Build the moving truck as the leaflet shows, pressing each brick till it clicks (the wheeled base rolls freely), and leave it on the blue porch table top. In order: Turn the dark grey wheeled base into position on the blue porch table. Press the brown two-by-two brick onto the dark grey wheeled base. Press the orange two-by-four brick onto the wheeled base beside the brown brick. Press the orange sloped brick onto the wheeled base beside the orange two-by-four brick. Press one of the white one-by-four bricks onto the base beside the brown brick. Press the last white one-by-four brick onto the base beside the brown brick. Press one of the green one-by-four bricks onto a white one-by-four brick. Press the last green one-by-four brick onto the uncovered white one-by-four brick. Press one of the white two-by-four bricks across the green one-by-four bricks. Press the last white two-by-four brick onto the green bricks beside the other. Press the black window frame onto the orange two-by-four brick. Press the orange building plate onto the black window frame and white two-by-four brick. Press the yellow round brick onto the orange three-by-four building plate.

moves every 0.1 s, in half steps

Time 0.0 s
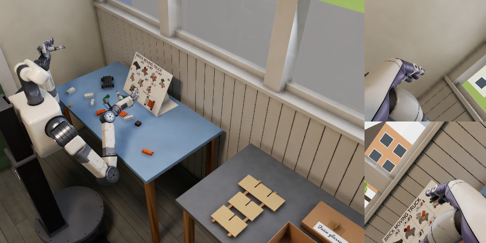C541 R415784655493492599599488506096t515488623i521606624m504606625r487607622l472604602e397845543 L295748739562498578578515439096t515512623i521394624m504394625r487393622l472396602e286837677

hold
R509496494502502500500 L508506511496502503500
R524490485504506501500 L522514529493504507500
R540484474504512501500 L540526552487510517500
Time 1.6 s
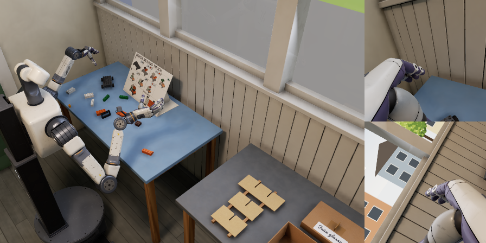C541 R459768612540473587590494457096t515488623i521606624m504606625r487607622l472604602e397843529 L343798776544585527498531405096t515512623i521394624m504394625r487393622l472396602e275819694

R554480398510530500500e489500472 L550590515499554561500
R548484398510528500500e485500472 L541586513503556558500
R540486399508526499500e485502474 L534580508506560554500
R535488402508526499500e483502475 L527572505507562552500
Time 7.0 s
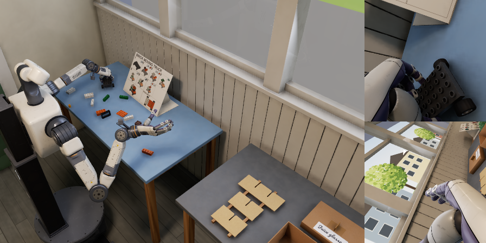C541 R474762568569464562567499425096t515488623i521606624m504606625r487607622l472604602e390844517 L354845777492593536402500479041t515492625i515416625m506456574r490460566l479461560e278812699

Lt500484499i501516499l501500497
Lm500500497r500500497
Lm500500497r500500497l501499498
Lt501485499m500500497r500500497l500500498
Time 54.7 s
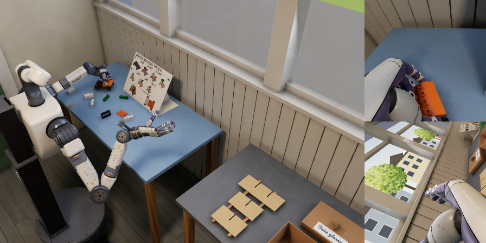C541 R476762565569464562567499425096t515488623i521606624m504606625r487607622l472604602e392844515 L360841765533594495489499401039t515490625i515417626m507455563r490458556l478459551e275815694

hold
hold
hold
L500506500t502475496i502524496m500500501
L500514500t502464492i503535492
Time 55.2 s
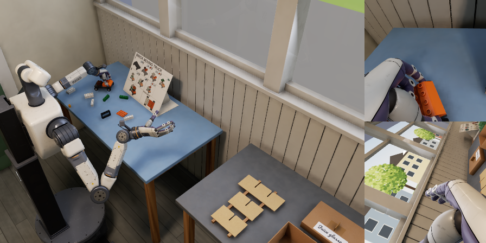C541 R476762565569464562567499425096t515488623i521606624m504606625r487607622l472604602e392844515 L360841765533594495489499401039t515490625i515417626m507455563r490458556l478459551e275815694

L500520500t502463491i503536491r499499500
L500522500t502462491i503537491m500500499
L500526500i504537491
L500528500
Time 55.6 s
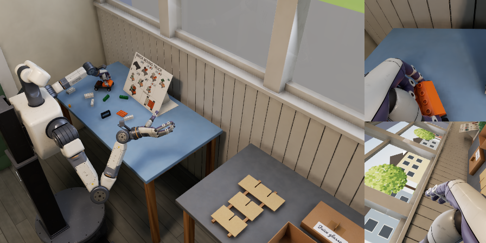C541 R476762565569464562567499425096t515488623i521606624m504606625r487607622l472604602e392844515 L360841765534594496488500401038t515489624i514417625m507455563r490457556l478459551e275816694

L500530500
L500532500
hold
L500530500
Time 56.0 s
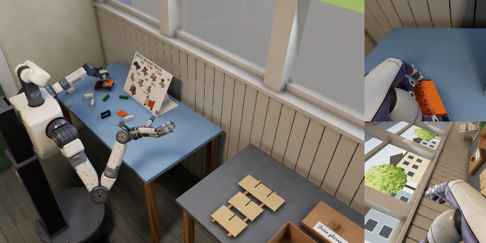C541 R476762565569464562567499425096t515488623i521606624m504606625r487607622l472604602e392844515 L360842765534594496488500401038t517489624i516417625m507455563r490457556l478459551e275816694

hold
hold
L500506502498500502500t500481498i501519498
Lt499500500i500501500
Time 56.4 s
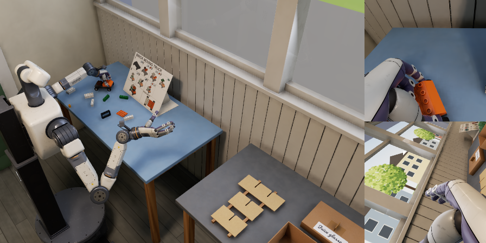C541 R476762565569464562567499425096t515488623i521606624m504606625r487607622l472604602e392844515 L360842765534594496488500401038t516489624i516417625m507455563r490457556l478459551e275816694

L500504502498500502500t500502500i500498500
L500500500t500503500i500496500
L500490500t500507500i500493500m500501503r500501502l500501501
L502486502t499507500i500493500m500501506r500502504l500501504
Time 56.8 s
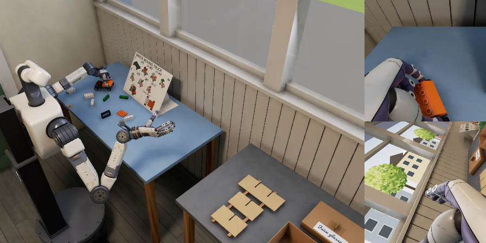C541 R476762565569464562567499425096t515488623i521606624m504606625r487607622l472604602e392844515 L360842765533594495488499401045t516494625i515413626m507456563r490457557l478459551e275816694

L500488502t499503500i500498500r500501503l500501503
Lt499499500m500500506r501503504l501501506
L500498500m500500506r501502504l501501504
Ll501501504
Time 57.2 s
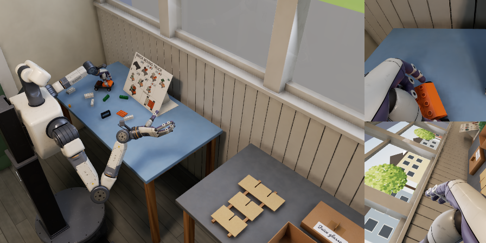C541 R476762565569464562567499425096t515488623i521606624m504606625r487607622l472604602e392844515 L360840765533594495488499401048t515497625i515410626m507457571r490461562l478461557e276815694

Lr500500502
L500498500t500496500i500505500m500500501r499499503
L500496500l500500501
Lt500496500i500505500r500499502
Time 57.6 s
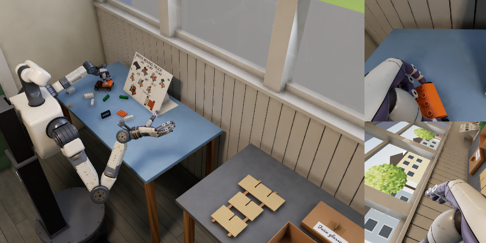C541 R476762565569464562567499425096t515488623i521606624m504606625r487607622l472604602e392844515 L360840765533594495488499401043t515493625i516415626m507457574r490460566l478461560e276815694

Lt500496500i500505500
L500498500i500505500
Lt500496500i500505500
Lt501481499i501518498m500500498r500500497l501499498
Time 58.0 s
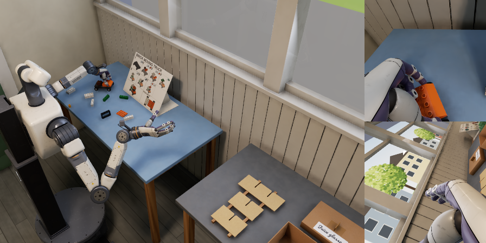C541 R476762565569464562567499425096t515488623i521606624m504606625r487607622l472604602e392844515 L360840765533594495488499401040t515492624i515417626m507457574r490460566l478461560e276815694

Lt502468495i502531494m500500497
Lt503463493i504535492m500500497r500500497l501500497
L498502500t503463492i504537491m500500497r500500497l500500497
L498508500i504537490m500500497
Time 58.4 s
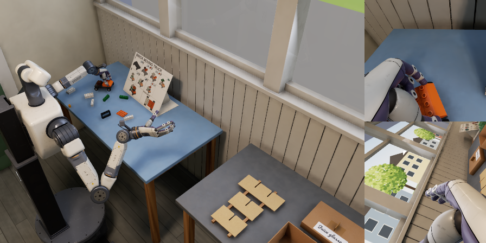C541 R476762565569464562567499425096t515488623i521606624m504606625r487607622l472604602e392844515 L360840765533594495488499401038t515490625i516418626m507457570r490460562l479460556e276815694

L500514500t503463491m500500497r500500497l500500498
L500518500498500502500m500500497r500500497l501499498
L500524500
L500530500m500500497r500499497l500499498
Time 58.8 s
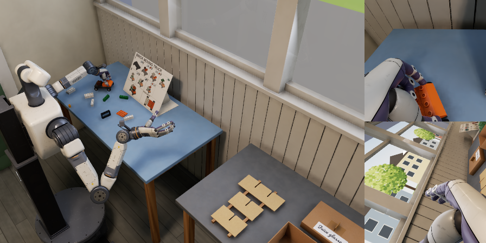C541 R476762565569464562567499425096t515488623i521606624m504606625r487607622l472604602e392844515 L360840765533594496488500401038t516490624i515419625m507457567r491460559l479460554e276815694

L500532500
L500536500t502463492i504536491m500500497l500500498
L500538500m500499498r499499499l500499498
hold
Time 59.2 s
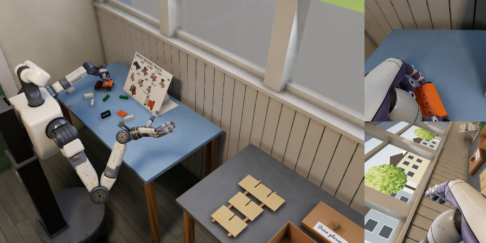C541 R476762564569463562567499425096t515488623i521606624m504606625r487607622l472604602e392844515 L360840765534594496488500401038t516491624i515419625m507456563r490459557l479459551e276816694

hold
L500508502t500481498i501519497
L498508500t499500500i500501500m500501500r501500500l500501501
L500508500t500502500i500498500
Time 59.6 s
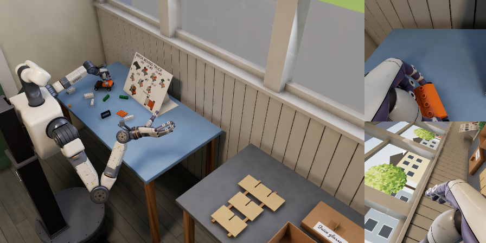C541 R476762565569464562567499425096t515488623i521606624m504606625r487607622l472604602e392844515 L360840765533594495488499401041t516493624i515418625m507456563r490458557l478459551e276815694

L500506498t501503500i500496500
Lt500506500i500492500m500500503r500501502l500500502
Lt499505500i500492500m500500506r499501504l501502503
Lt499502500i500496500m500501507l501501505
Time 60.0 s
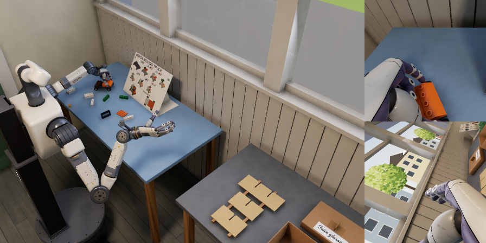C541 R476762565569464562567499425096t515488623i521606624m504606625r487607622l472604602e392844515 L360841765532594495488499401050t516498624i515409625m507457567r490459560l479460554e276815694

Lt499499500m500500506r500501506l500500503
Lt500498500i500502500m500500505l500500503
Lr500500504
Li500501500l500500502
L500498500t500494500i500506500m500499501l500500502
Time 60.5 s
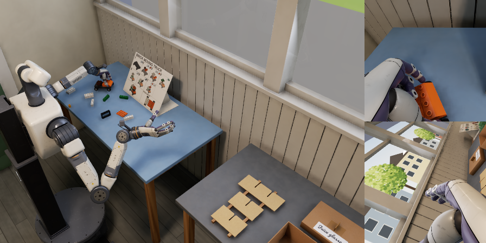C541 R476762565569464562567499425096t515488623i521606624m504606625r487607622l472604602e392844515 L360841765532594495488499401048t515496624i515411625m507457573r490460565l478461558e276815694

L498492498502500498500r500500501
L498490498t500494500i500506500
Lt500500501i500506500
L500500500t501488500i501513500m500500499r500500499l501500499
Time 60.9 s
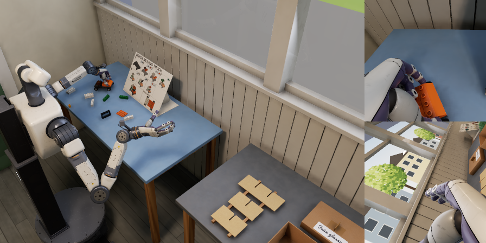C541 R476762565569464562567499425096t515488623i521606624m504606625r487607622l472604602e392844515 L360840765533594495488499401041t515492624i515416625m507456574r490460566l478461560e275815694

Lt501473497i502525497m500500497r500500497l501500497
Lt503460492i504534492
Lt503462492m500500497r500500497
Lt503462491i504536490m500500497r500500497l500500498
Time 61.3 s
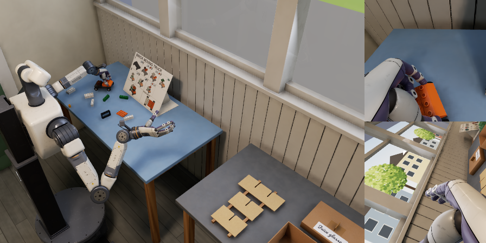C541 R476762565569464562567499425096t515488623i521606624m504606625r487607622l472604602e392844515 L360840765533594495488499401038t515490625i516418626m507456571r490460563l479461557e275815694

Lm500500497l501500498
Lm500500497r500500497l501499498
Lm500500497r500500497l500499498
hold
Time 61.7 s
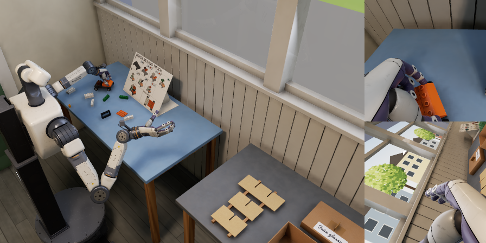C541 R476762565569464562567499425096t515488623i521606624m504606625r487607622l472604602e392844515 L360840765533594495488499401038t515490625i516418626m507456567r490460559l479460554e275815694

L500506500m500500497r500499497l500500498
L500514500
L500518500m500499497l500499498
L498522500
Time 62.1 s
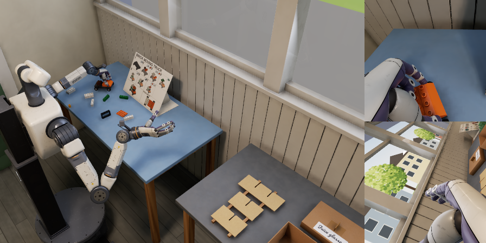C541 R476762565569464562567499425096t515488623i521606624m504606625r487607622l472604602e392844515 L360840765534594496488500401038t516490624i516418626m507455563r491459557l479459552e275816694

L500528500r499499499
L500532500
L500534500
L498536500r500498499
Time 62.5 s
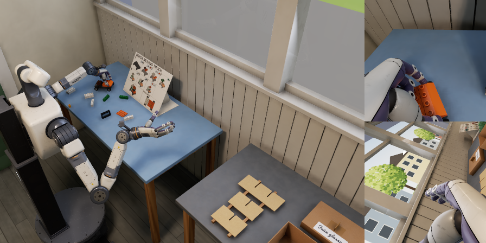C541 R476762564569463562567499425096t515488623i521606624m504606625r487607622l472604602e392844515 L360841765535594496488500401039t517490624i517419625m507455563r490458556l478459551e275816694

hold
hold
hold
hold
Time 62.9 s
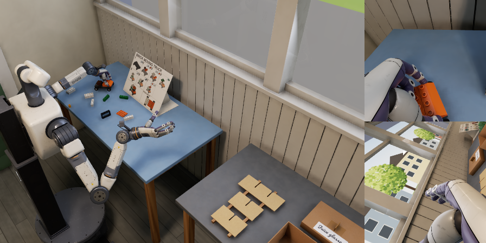C541 R476762564569463562567499425096t515488623i521606624m504606625r487607622l472604602e392844515 L360841765535594496488500401039t517490624i517419625m507455563r490457556l478459551e275816694

L500508502t500480498i500519498
L500508500t499500500i500500501
L500508500t500502500i500498500
L500506498t501503500i501496500
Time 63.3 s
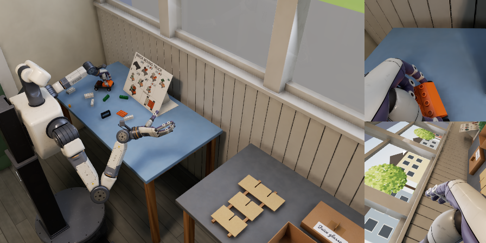C541 R476762565569464562567499425096t515488623i521606624m504606625r487607622l472604602e392844515 L359841765533594495488499401042t517493624i517416626m507455563r490457556l478459551e275816694

L502498498t500507500i500493500m500501503r500501502l500501501
Lt499505500i499493500m500501507r500504503l501503503
L502498500t498502500i498497500m500502507r500501505l500502505
Lt498499500m500501507r500501504l500501503
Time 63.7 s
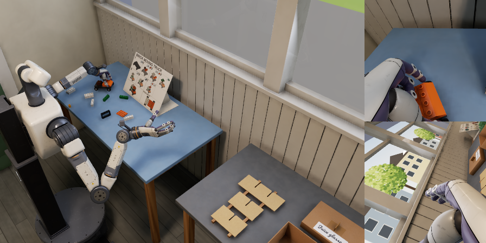C541 R476762565569464562567499425096t515488623i521606624m504606625r487607622l472604602e392844515 L360841765533594495488499401049t516498624i516410626m507457570r490459560l478461555e276816694

Lt499498500m499500505r500499505l500500502
Lr500501505l501500502
hold
L500498500t500495500i500503499m500500501r500501503l501500504
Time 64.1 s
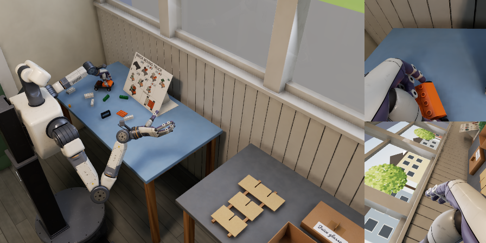C541 R476762565569464562567499425096t515488623i521606624m504606625r487607622l472604602e392844515 L360841765533594495488499401048t515496624i515411626m506457574r490460565l479461557e276816694

L498494502498500502500t500495500r500500501l500500503
L499492504t500495500i500504500
L498494502t500495500i500506500
Li500506500
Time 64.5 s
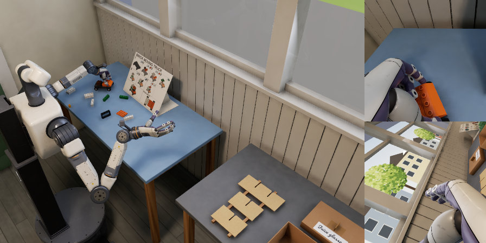C541 R476762565569464562567499425096t515488623i521606624m504606625r487607622l472604602e392844515 L360840765532594495488498401040t515491624i515415625m506457574r490460566l479461560e276815695

Lt500499500i500501500
Lt501486499i501513499m500500499r500500499l500500499
Lt502472496i502527496m500500497r500500497l501500497
Lt503463492i503536492
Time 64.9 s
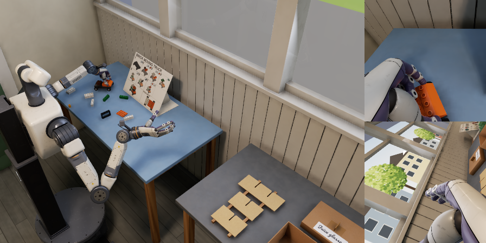C541 R476762565569464562567499425096t515488623i521606624m504606625r487607622l472604602e392844515 L359840765532594495488498401038t515490624i515417625m506457572r490460564l479461558e276815695

Lm500500497r500500497l501499497
Lt503462491i504537491m500500497r500500497l501500497
L500504500m500500497r500500497l500500498
L500510502m500500497r500500497l500500498
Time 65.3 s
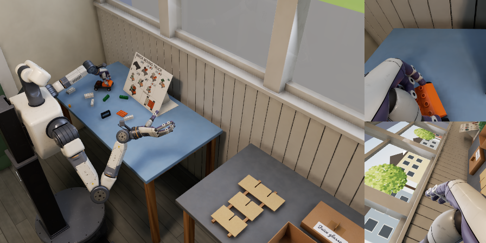C541 R476762565569464562567499425096t515488623i521606624m504606625r487607622l472604602e392844515 L359840765532594495488498401037t515489624i514417625m506457569r490460561l479461555e276815695

L500518502
L500522500m501500497r500499497l500499498
L500528500
L498530500t501463491m500500497l500499498
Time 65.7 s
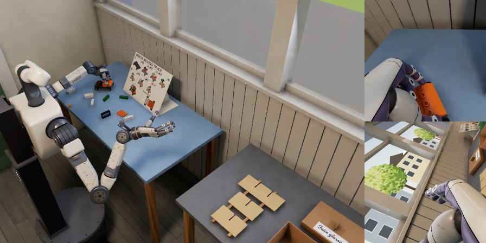C541 R476762565569464562567499425096t515488623i521606624m504606625r487607622l472604602e392844515 L360840765533594495488499401037t516489624i514417625m507457565r491459558l479460553e276816694

L498534500m500499498r499499499
L498536500
L500538500
Lt502462491m500499499r500499499l500499499
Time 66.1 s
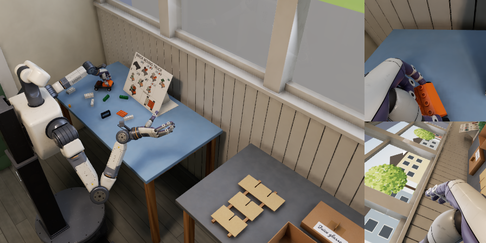C541 R476762564569463562567499425096t515488623i521606624m504606625r487607622l472604602e392844515 L360840765534594496488500401038t516489624i514417625m507456564r490459557l478459552e276816694

hold
hold
hold
hold
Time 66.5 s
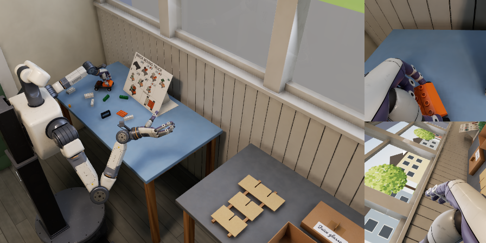C541 R476762564569463562567499425096t515488623i521606624m504606625r487607622l472604602e392844515 L360840765534594496488500401038t517489624i514417625m507455563r490458556l478458551e276816694

hold
L501508504t500473496i503527496r500499500
L498508502t500492500i501508500r500499500
L500508500t500501500i500499500r500501500
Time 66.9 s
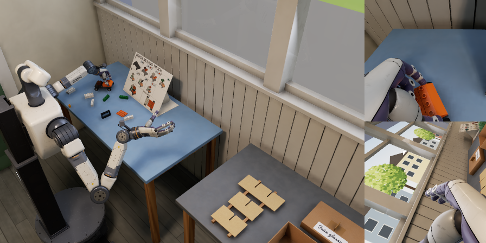C541 R476762565569464562567499425096t515488623i521606624m504606625r487607622l472604602e392844515 L360840766533594495488499401040t517491624i515418625m507455563r490457556l478458551e277815694

L498506498t500502500i499496500r500501500
Lt500505500i500494500m500500501
Lt499508500i500492500m500501505r500501502l500501501
L502502502t498505500i500496500m500502507r500501506l501502505
